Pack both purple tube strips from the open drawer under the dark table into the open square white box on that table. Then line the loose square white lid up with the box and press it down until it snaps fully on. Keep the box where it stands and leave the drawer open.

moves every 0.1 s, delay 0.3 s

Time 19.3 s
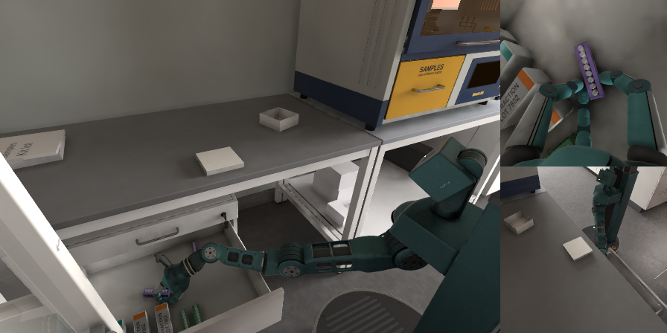C531 R423717392445583494566548558021t500490652i531518652m491505652e532678400

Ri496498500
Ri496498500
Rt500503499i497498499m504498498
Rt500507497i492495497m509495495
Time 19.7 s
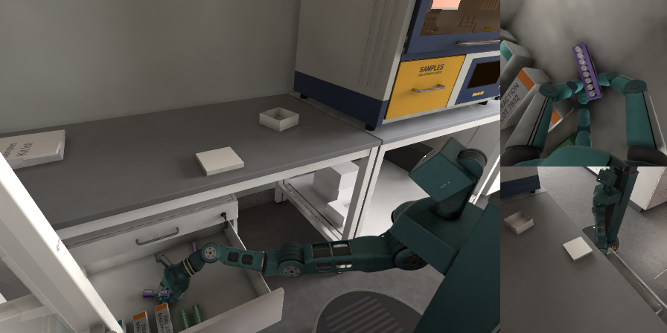C531 R423717392445583494566548558018t500490652i527516652m491505652e532678400

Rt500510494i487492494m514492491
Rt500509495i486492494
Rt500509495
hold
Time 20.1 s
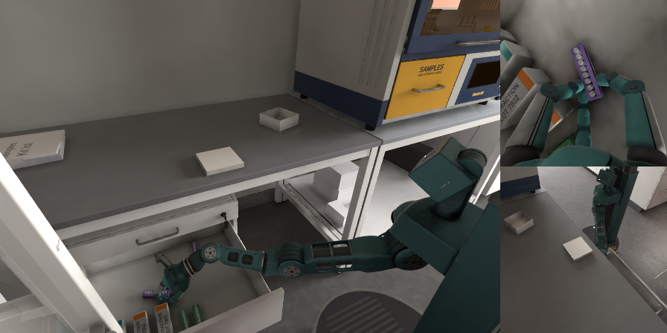C531 R423717392445583494566548558014t500492652i526515652m493504651e532678400

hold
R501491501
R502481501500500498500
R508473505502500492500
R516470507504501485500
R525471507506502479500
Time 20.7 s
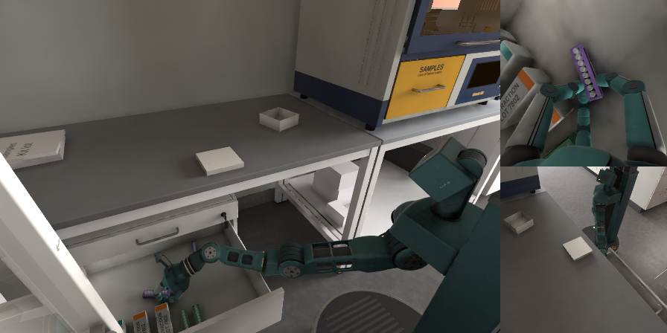C531 R423715392445583494566548558012t500493651i525514652m494503650e532678400

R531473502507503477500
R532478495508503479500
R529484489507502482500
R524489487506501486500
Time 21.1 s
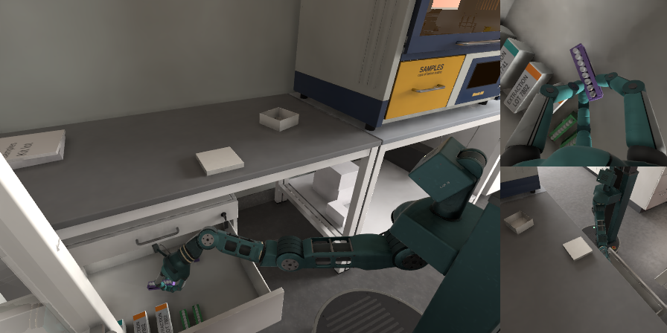C531 R430704395461592499574532559012t500493651i525514652m494503650e530668400

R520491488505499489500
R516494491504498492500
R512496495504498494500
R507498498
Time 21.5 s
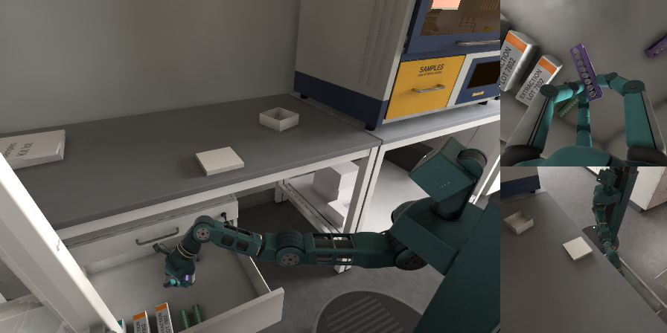C531 R442697392486599509581506559012t500493651i525514652m494503650e528658395

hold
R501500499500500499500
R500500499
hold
